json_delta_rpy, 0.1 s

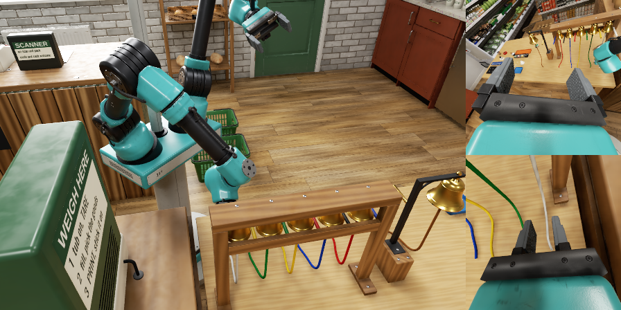R 664 -342 909, 58 -53 -61, -67 -74 0, 30. L 490 88 1325, 90 -40 -20, -44 -76 -48, 94. Camera 1001 -766 1619, -49 63 -60, 79 61 -1

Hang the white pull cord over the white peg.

{"right": {"position": {"x": 5.9, "y": -5.3, "z": -7.5}, "grip": 0.28}}
